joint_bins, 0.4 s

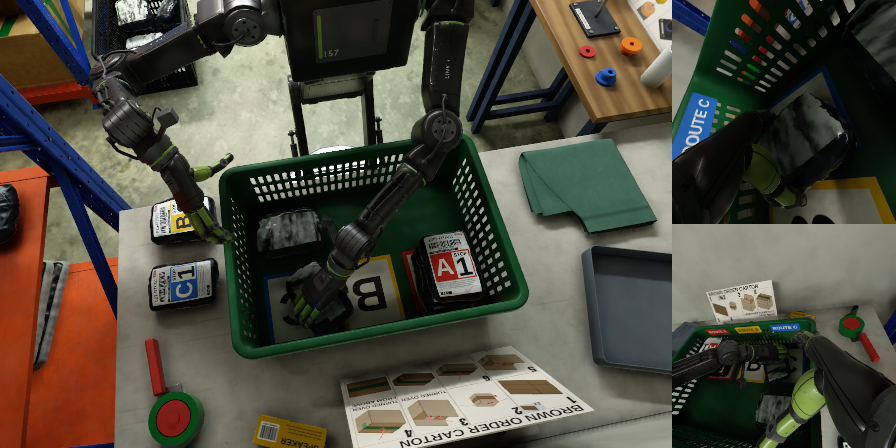R joints 5 71 18 118 98 -72 53, 412 -299 333, -4 74 -67, 97 -13 -20, 96, tips 15 -34 110, 21 127 109, 4 128 111, -12 128 107, -29 120 89. L joints 66 -11 -86 41 67 -40 -23, 575 -159 44, 23 11 -97, -32 95 3, 96, tips 15 12 122, 21 -117 116, 4 -114 120, -12 -113 118, -28 -110 98. Torso joints 457. Base. Camera 835 -171 1087, -40 7 -91, 18 98 -1

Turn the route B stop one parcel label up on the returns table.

142 131 111 117 161 123 155 255 128 127 127 128 128 128 128 128 128 128 128 128 128 128 128 140 147 131 172 127 114 144 255 128 128 128 128 128 128 129 128 128 128 128 128 128 128 128 127 128 128 128
